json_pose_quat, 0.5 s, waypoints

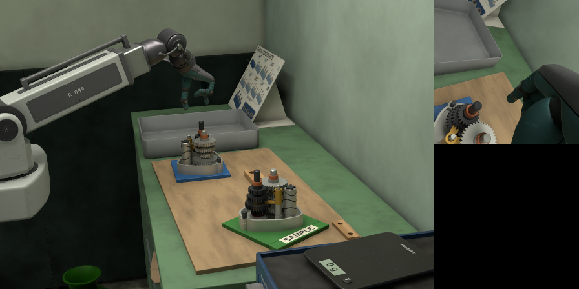R 597 244 241, -5 2 -100, 83 55 -3, 45, tips 15 4 122, 15 91 122, 6 36 86, -9 32 78, -18 32 70. Base. Camera 305 -1556 695, 18 93 -31, 98 -20 -4
{"arm": {"position": [0.597, 0.244, 0.241], "rotation": [0.024, -0.474, -0.880, 0.003], "gripper": 0.045, "thumb": [0.015, 0.004, 0.122], "index": [0.015, 0.091, 0.122], "middle": [0.006, 0.036, 0.086], "ring": [-0.009, 0.032, 0.078], "little": [-0.018, 0.032, 0.070]}, "base": [0.000, 0.000, 0.000]}

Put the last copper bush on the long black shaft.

{"arm": {"position": [0.591, 0.232, 0.256], "rotation": [-0.020, -0.477, -0.878, 0.027], "gripper": 0.065, "thumb": [0.015, -0.010, 0.122], "index": [0.015, 0.103, 0.119], "middle": [0.006, 0.037, 0.086], "ring": [-0.009, 0.031, 0.077], "little": [-0.017, 0.032, 0.071]}}
